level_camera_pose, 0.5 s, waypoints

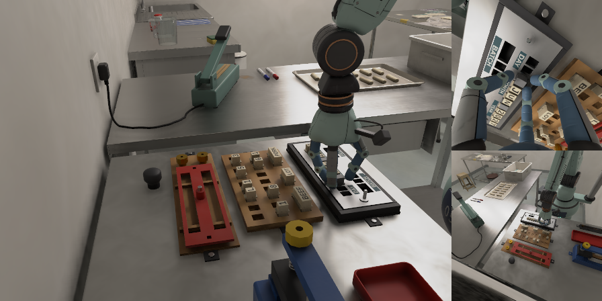R 199 386 615, 8 100 2, -98 9 -19, 26, tips 0 -33 147, 13 8 146, -13 8 147. Base. Camera 420, -2 46 89, 100 3 0
R550596404508600502402509481026t500500500i500500500m500500500 B500500500

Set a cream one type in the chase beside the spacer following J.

R543590399506600502402507481026
